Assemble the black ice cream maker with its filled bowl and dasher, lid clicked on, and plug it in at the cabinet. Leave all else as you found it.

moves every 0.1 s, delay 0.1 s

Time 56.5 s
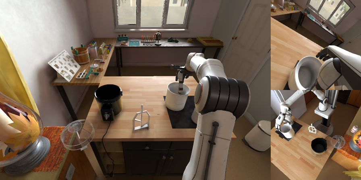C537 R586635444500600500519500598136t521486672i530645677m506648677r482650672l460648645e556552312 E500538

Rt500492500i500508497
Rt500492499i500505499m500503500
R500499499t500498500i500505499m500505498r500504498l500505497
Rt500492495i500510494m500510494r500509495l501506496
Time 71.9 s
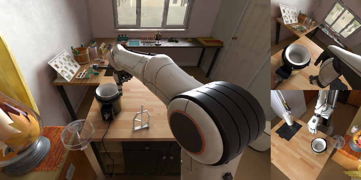C537 R482614408500600503500497600025t521533677i522597678m509562606r486557594l470556585e533536280 E500538

R521499485500504499500t500501500i499497500m500501500r500500499l501500500
R521500484500504499500t500502499i500497499
R520502484500505499500t501512497i501490497m500500498r500501497l500500498
R520502485500505500500t500501500i500502500m500500501r500500501l500500501
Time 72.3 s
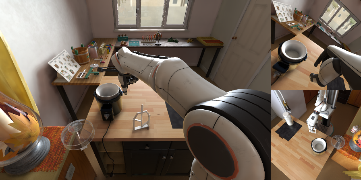C537 R491614402500600504507496600017t522539676i522591677m509562605r486557593l470556584e537534273 E500538

R520502485500505500500m500500501r500500501l500500501
R521502486500504499500
R521503486500504499500i499503501
R520503486500505500500
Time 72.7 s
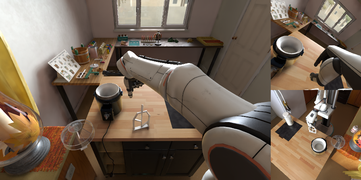C537 R498615397500600504513496599017t521540676i522593678m509562606r486557594l470555585e539534267 E500538

R520503485500505500500
R520502486500504499500
R520502486500504499500m499500500
R520503486500505500500
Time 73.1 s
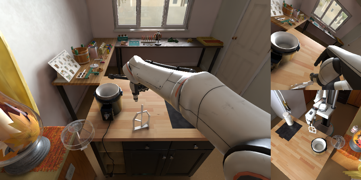C537 R507617390501600505520495598018t521539676i522594678m509562606r486557594l470556585e543534258 E500538

R518502487500505500500i501500500
R516501489500504499500
R510501493
hold
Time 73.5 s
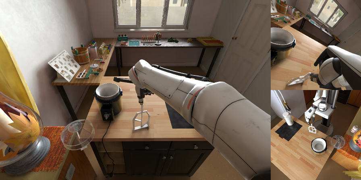C537 R515618386501600506527494596018t521539676i523594678m508562606r486557594l470556585e545534253 E500538

hold
hold
hold
hold
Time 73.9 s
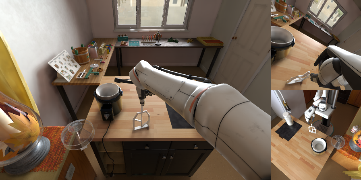C537 R515618385502600505526494596018t521539676i523594678m508562606r486557594l470556585e545534253 E500538

R500500500
hold
Rm499500500
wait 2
R498509498m499499500
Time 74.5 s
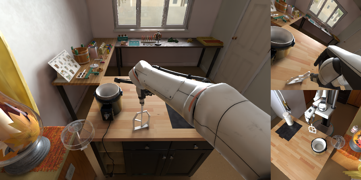C537 R515618385502600505526495596018t521539676i523594678m507562606r486557594l470556585e544534254 E500538

R495519497i500500499
R495523498m498500500
R498520499i501501500
R500519500
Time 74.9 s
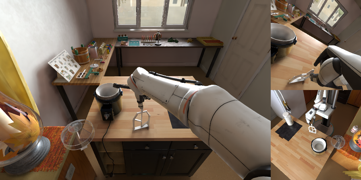C537 R513627385502600505526495596017t521539676i524593677m506562606r486557594l470556585e544534256 E500538

R501518499i501502501
R501511499i502501500m499499499
Rm498499499
hold
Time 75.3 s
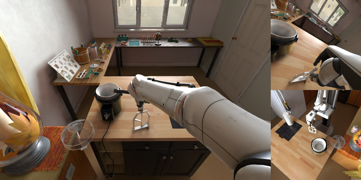C537 R513632385502600505526495596018t521539676i526594678m505562606r486557594l470556585e543534258 E500538

Rt500502500i499501500m499500500
Rt500504500i499500500
Rt500504500
Rt500504500
Rt500503500i500499500
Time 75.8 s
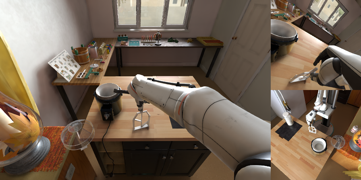C537 R513632385502600505526495596014t521543676i527594678m504562605r486557594l470556585e543534258 E500538

Rt500503500m499500500
Rt500503500i500504500
Rt500503500
Rt500503500i500504500m499500500
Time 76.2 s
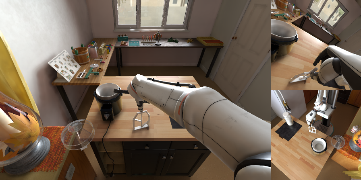C537 R513632385502600505526495596011t522546676i528594678m504561605r486557594l470556585e543534258 E500538

Rt500503500i500504500
Rt499503500i500504500m499500500
Rt500503500i500504500
Rt500503500i500505500
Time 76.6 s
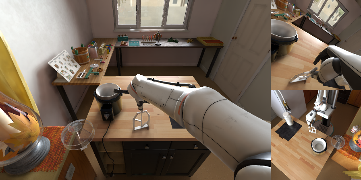C537 R513632385502600505526495596010t522549676i528600678m503561605r486557594l470556585e543534258 E500538

Rt500503500i500504500
Ri499504500
Rt500503500i499504500
Ri499504500
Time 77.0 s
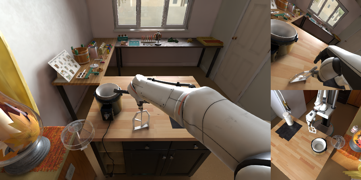C537 R513632385502600505526495596010t522553676i529606678m503561605r486557594l470556585e543534258 E500538

Rt500503500i499503500
Rt499503500i499503500
Ri499503500
Rt500503500
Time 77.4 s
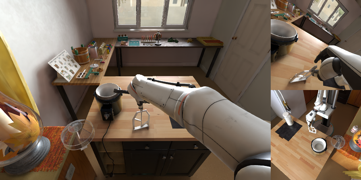C537 R513632385502600505526495596009t522556677i528610678m503561605r486557594l470556585e543534258 E500538

Ri499502500
Rt500502500i499502500
Rt500501499i499497500r500500499l501500499
Rt500499500i499499500r501500500l501500500
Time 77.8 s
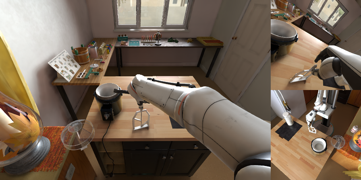C537 R513632385502600505526495596007t522559676i527613678m503561605r486557594l470556585e543534258 E500538

Rt500501500i499497500r501500500
Ri499497500r500500501
Rr499500500
Ri499497500
Ri499497500
Ri499497500
Ri499497500
Ri499497500
hold
Rt500497500i499501500
Rt500503498i499496499m500501500r500500499l500500499
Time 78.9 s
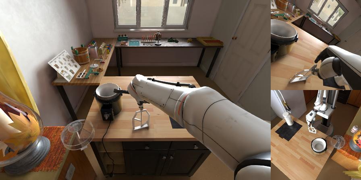C537 R513632385502600505526495596005t522560676i525611678m503561604r486557594l470555585e543534258 E500538

Rt500499500i499499500m500501501r501500500l501500500
Rt500501501i499497500l501500500
Ri498497500r500500501l500500501
Ri498497500
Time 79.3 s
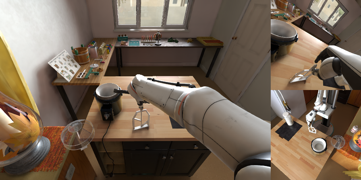C537 R513632385502600505526495596006t521559677i525611678m503561604r486557594l470555584e543534258 E500538

Ri498497500
hold
Rl501500500
hold
Rt500504498i499496499m500501500r500500499l501500499
Rt500500499i499499500m500501501r500500499
Rt500499500i499496500r500501500
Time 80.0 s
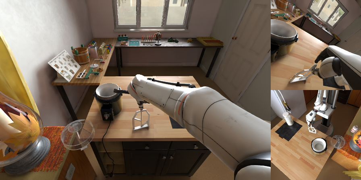C537 R513632385502600505526495596002t522562676i525610678m503561604r486557593l470555584e543534258 E500538

Ri498497500r500500501
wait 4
Ri498496500
hold
Ri498501500
Rt500504498i499495499m500501500r500500499
Rt501509496i500489498m500501497r500500496l500500497
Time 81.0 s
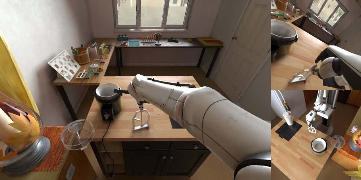C537 R513632385502600505526495596004t521561676i524611678m503561604r486557594l470556584e543534258 E500538

Rt501513495i500484498m501499495l501500496
Rt501509497i500488499m501499495r500500496
Ri499492499m501500495r500500496l501501496
Rt499486504i498505501m501502507r500500504l500500504
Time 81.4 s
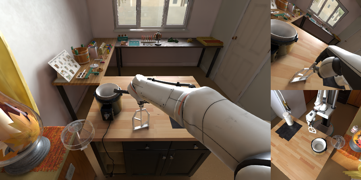C537 R513632385502600505526495596000t522571672i524599677m504560597r486557589l470556580e543534258 E500538

R501500499t499490503i498502501m501502507r500501503l500500504
R502500496t500495501i499497500m502502501r500502499l500501499
R503499492t501503499i500491499m502500496r500500496l501501496
R503499491t501505498i500490498m502500495r500500496
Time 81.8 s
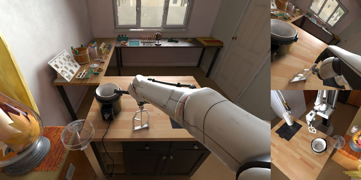C537 R513632383502600505527495596000t522563674i523600677m506560598r486558589l470557580e544534256 E500538

R503499492t500505498i500492499m502500496r500501496l501501497
Rt499494502i499502501m501502509r500500506l500499505
Rt499492502i499504501m501502510
Rt500497501i500499500m500502505r499500503l500499503
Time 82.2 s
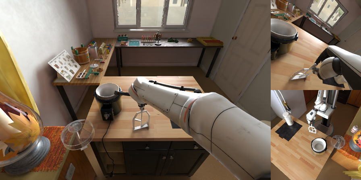C537 R514632381502600505526494596000t522563675i522598677m508560601r486557590l470556581e544534254 E500538

Rt501505499i500492499m501500496r499500496l500500496
Rt501508498i500490499l501501496
Rt500494502i499503501m501500504r500500503l500499503
Rt499474502i499498501m500500503r500500503l501499504
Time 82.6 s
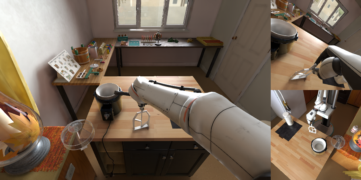C537 R514632381502600505526495596000t522563675i522594677m509561600r486557590l470556581e544534254 E500538

R500500501t500468501i499501501m500500503r500500503l500500503
R500500502t500480500m500501502r500500502l500500501
R500499503t500494500i500501500
R500499503r500500501
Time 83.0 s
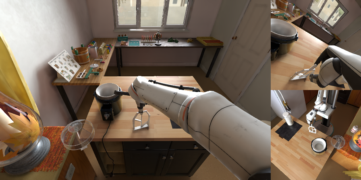C537 R513632382502600505526495596022t522535676i521596678m509561604r486557593l469555584e544534255 E500538

R499500503t500502500
R499500502
R500499502
R500499503
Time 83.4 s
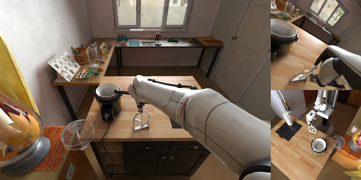C537 R513632384502600505526495596021t522536676i522596678m509562605r486557594l469555584e544534257 E500538

R500500503
R499500502
R500499501
hold
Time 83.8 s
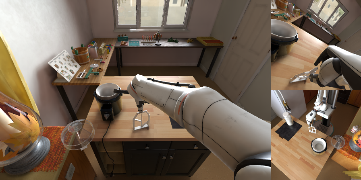C537 R512632385502600505526495596021t522536676i522596678m509562605r486557594l469555584e543534258 E500538

hold
hold
Ri500498500
Rt500506500i500492500
Rt500511500i501487500
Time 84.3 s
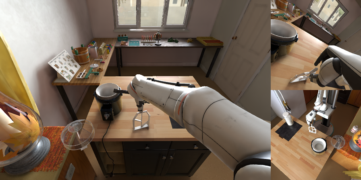C537 R512632385502600505526495596021t522537676i522595678m509562605r486557594l469555584e543534258 E500538

Rt500511500i501487500
Rt500510500i501493499
R501499499t500501500i501496499
Rt500504499i501493498m500500497r500501497l501501498
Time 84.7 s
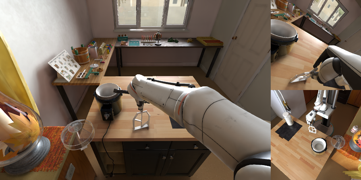C537 R512632385502600505526495596001t522549677i523582678m509562605r486557594l469555584e543534258 E500538

Rt500505498i501491498m500499495r500500496l501501496
Rt500503499i500496499r500500496
Rm500500495r500500496l501501496
Rt500504499m500500495r500500496l501501497
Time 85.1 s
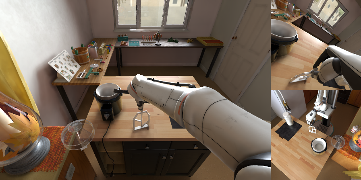C537 R513632385502600505526495596000t522548676i523579678m509561601r486557590l470556581e543534258 E500538

Ri500497499r500501496l500501497
Ri500496499m500501497r500501497l500501497
Rm500501497
R501492499t501505499i501496499r499502498
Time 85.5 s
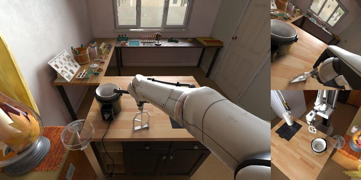C537 R513632385502600505526495596001t522548676i523579678m509562596r486558585l470558577e543534258 E500538

R501482499i501495499r499502498
R500476499t501506499m500500498l500500499
R500476499t500506498r500501498l500500498
R501484500m500501498r500501498l500501498
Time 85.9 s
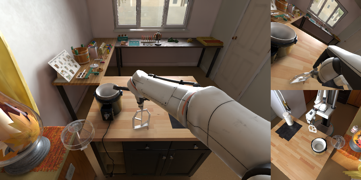C537 R512626385502600505527494596001t522549677i523579678m509563594r486559583l469558576e544534256 E500538

Ri501494498r500501498
hold
hold
R498488501500499500500t501508498i501493498m500500499
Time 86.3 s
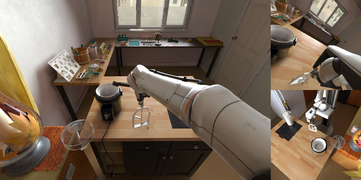C537 R513622385502600505526495596001t522549676i523578678m509564592r486560581l469559574e544534255 E500538

R495476502500498500500t501509498m500500498r500500499l501500499
R493464504501497499500r500501498
R491458505501496499500t501507499
R490453507501496499500t500506499i500494498
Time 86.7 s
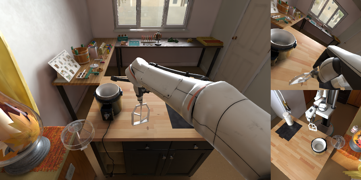C537 R510611386502600506523493597001t522549676i523579678m509564590r486561580l469559573e545534254 E500538

R489451508501495499500t500504499i500495499m500500501r500499501l501500501
R485452510501494499500t500503499i500496499m500499503r500499503l501499503
R480454513501494499500i500497499m500499505r500498504l501498504
R473460517501493498500t500502499m499499506r500499505l501498504
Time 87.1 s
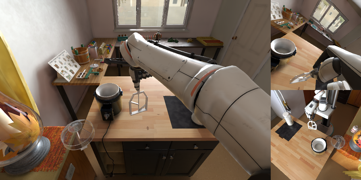C537 R504590390504600508515491598001t521548677i523578679m510563592r486560582l470558574e543534258 E500538

R468469520501493498500i500498499m499499505r500499504l501499504
R462478523502493499500m500499505r500499504l500499504
R459486525502492499500r500499503
R458493526502492499500t501504499i501497499m500500502
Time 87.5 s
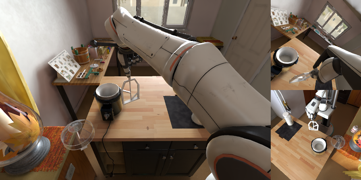C537 R491578398506599510506490599001t521548677i523579678m509562598r486559587l470556579e538534268 E500538

R457497527503492499500t501506499i501495499m500500499r500500499l501501499
R457498527503492499500m500501497r500501497l501501498
R457498526503493499500m500500496r500501496l501501497
R458498527503493499500t500504499m500501497
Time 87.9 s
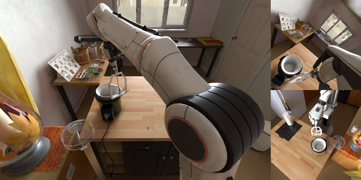C537 R472576410508599512494488599000t522549677i523579679m509562598r486558587l470557579e528537283 E500538

R459498526503493500500t500503499i500497499m500500499
R464498523502493500500m500500501r499500501l500500501
R470498519502494500500t500502499i500498499m500500502r499499502
R477498515502496500500m500500503r500499503l500499503
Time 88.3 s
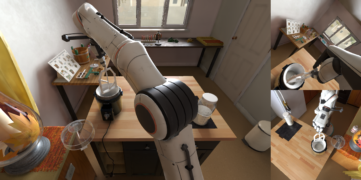C537 R453576422509598515482486597001t522548677i523578679m509562597r486559586l470557578e514548301 E500538

R485498510502497501500t500502500m500500503r500499503
R493498505502498501500m500499503l501499502
Rt500505499i500496499m500500501
Rt500504499i500497499m500500499r500500499l501501499
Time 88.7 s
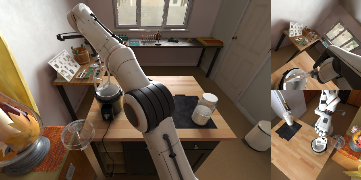C537 R447576426509598517479485597001t522548677i523579678m509562600r486558589l469556580e511552305 E500538

hold
Rt500502499m499500500
Rm500500501r500500501l500500501
R502498498i500498500m500500502r500500502l500499502
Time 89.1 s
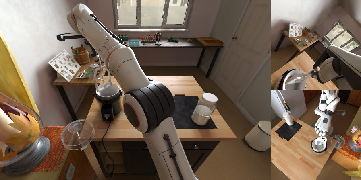C537 R447576427508598518478484596001t521548677i523578678m509562599r486558588l470557580e511551304 E500538

R502497498
R502497498t501505499i501497499l501500500
Rt500503500m500500499r500500499
hold
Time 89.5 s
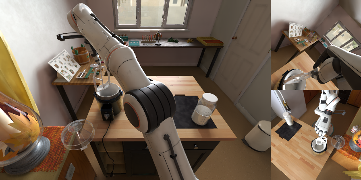C537 R447576426508598518478484596000t522549676i523579679m509562601r486558590l470556581e511551304 E500538

Rt500502500
R504501501i500498500m500500501r500500501l500500501
R507505506500500499500m500500502
R510508510501499499500r500500502
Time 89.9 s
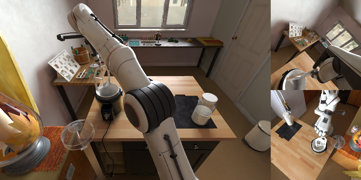C537 R447576427508598518478484596001t521548677i523578678m509562600r486558589l470556581e511551304 E500538

R510509510501499499500t500502499i500498499l501500501
R509510507m500500501
R506512503
R504510501
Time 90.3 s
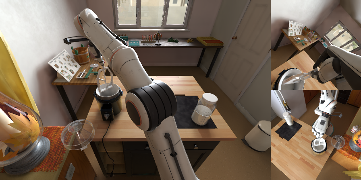C537 R451581431510598518477484596001t521548677i523578678m509562602r486558591l470556582e513551305 E500538

R502504499r500500501
Rm500500501
hold
Ri500503500l500500501
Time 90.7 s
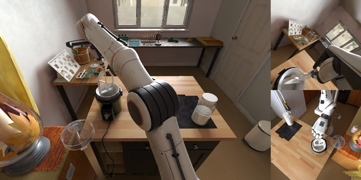C537 R451584432510598519477484596000t521549676i523578678m509562603r486558592l470556582e513551305 E500538

Rt500502500i499504500m500500502r500499502l500499502
R504499500499498500500t500496500i499509500
R507499503498494500500t500490500i498513500
R510499506497491500500t500486500i499516500
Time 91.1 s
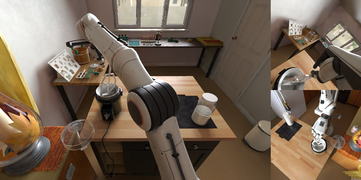C537 R452584432510598518476484596000t522550676i523581678m509562605r486557593l470555584e513551305 E500538

R512499507496488500500
R513498508496487501500
R514498508496487501500
R514499508496487501500
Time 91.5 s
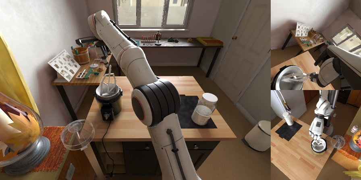C537 R456584435508599515461490591021t521537676i522597678m509562605r486557594l470555584e516553310 E500538

R513500508496487501500
R512504508495489502500
R510510506495491504500
R508516505495494506500
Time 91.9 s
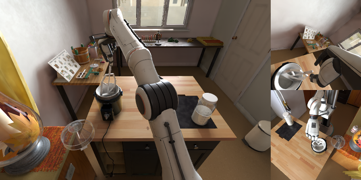C537 R460584439504599509444495583022t521536676i522597678m509562605r486557594l470555584e518559319 E500538

R506518502495496506500
R504520501495497506500
R503520501495498506500
R504520502495498506500
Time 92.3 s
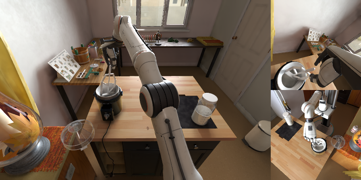C537 R462592440496600502438496578022t521536676i522597678m509562605r486557594l470555584e521562323 E500538

R504518502496498506500
R504513500497499505500
R503505499
hold
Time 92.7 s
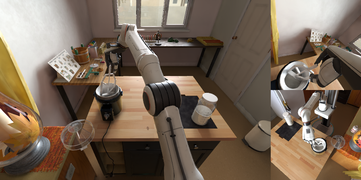C537 R463601441488599495436496577022t521536676i522597678m509562605r486557594l470555584e524563325 E500538

hold
hold
R500504498
R500509497
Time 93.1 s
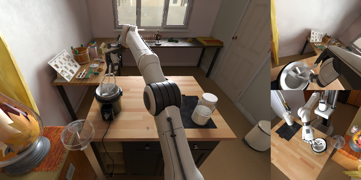C537 R462601441488599495437496577022t521536676i522597678m509562605r486557594l470555584e523563324 E500538

R500510496
R500509496
R500509496
R500509497
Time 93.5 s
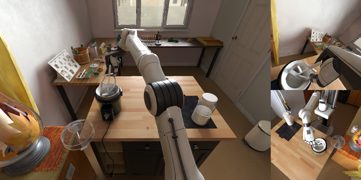C537 R462607440488599495436496577022t521536676i522597678m509562605r486557594l470555584e524561322 E500538

R500505498
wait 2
Rt500502500i500498500
Rt500504500i500496500
hold
